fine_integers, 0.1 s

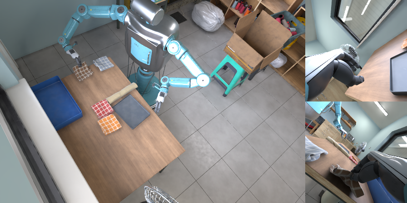R 478 -341 66, 15 52 -84, 23 81 54, 0, tips 14 36 125, 21 49 125, 4 50 125. L 426 379 114, 59 26 -77, -70 -31 -64, 28, tips 15 -25 125, 21 -68 125, 4 -68 125. Base. Camera 1124 619 1505, -46 -19 -87, -59 80 13
47845,-34094,6626,4075,29117,8617,0,1358,3645,12543,2079,4893,12507,429,5017,12515,42639,37866,11366,-21064,13718,-4985,2791,1464,-2541,12454,2087,-6825,12510,418,-6839,12519,0,0,0

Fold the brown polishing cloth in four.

47836,-34270,6343,4028,28968,8854,0,1755,6258,11554,1935,3446,11871,473,4390,12185,42637,37867,11366,-21064,13718,-4984,2816,1482,-2481,12451,2084,-6832,12508,421,-6846,12515,-7,1,-1
